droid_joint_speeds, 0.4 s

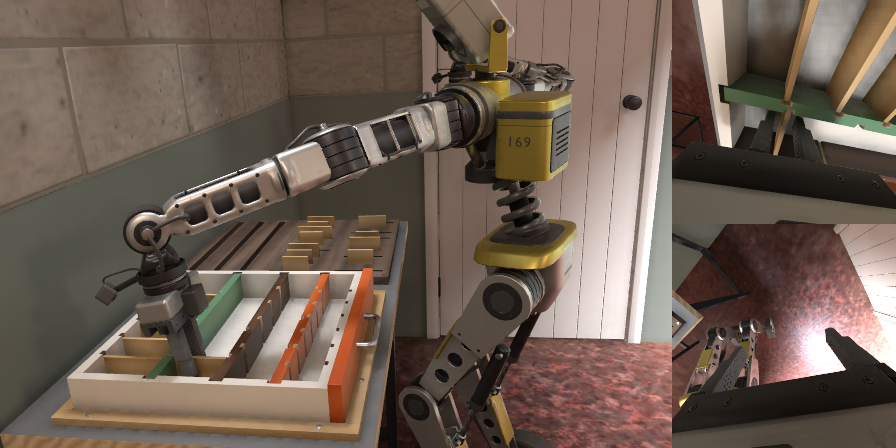R joints 94 97 -68 126 106 -111 32, 270 -395 210, 0 0 -100, 0 -100 0, 110. L joints 80 89 -103 37 104 -85 -28, 187 745 29, -16 -7 -98, 44 -90 0, 26. Torso joints 388. Base. Camera -431 1212 455, 57 -77 -30, -82 -58 -6

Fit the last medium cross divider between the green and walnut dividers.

[0.00, 0.00, 0.00, 0.00, 0.00, 0.00, 0.00, 0.00, 0.20, 0.14, 0.25, 0.24, -0.38, -0.25, 0.14, 0.76, 0.000, 0.000, 0.000, 0.000]
